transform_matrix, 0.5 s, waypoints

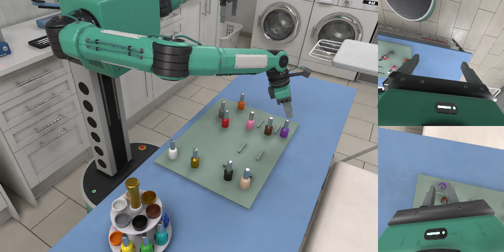R 747 103 122, 40 14 -91, 34 -94 0, 30. L 338 423 309, 1 0 -100, 0 100 0, 110. Base. Camera 881 -823 721, -41 68 -61, 85 52 1
right matrix: 0.853 0.337 0.398 0.747 0.306 -0.942 0.142 0.103 0.423 0.001 -0.906 0.122; gripper: 0.030
left matrix: -1.000 0.000 0.007 0.338 0.000 1.000 0.002 0.423 -0.007 0.002 -1.000 0.309; gripper: 0.110
base: 0.000 0.000 0.000

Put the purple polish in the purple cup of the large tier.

right matrix: 0.852 0.338 0.399 0.747 0.307 -0.941 0.142 0.103 0.424 0.002 -0.906 0.063
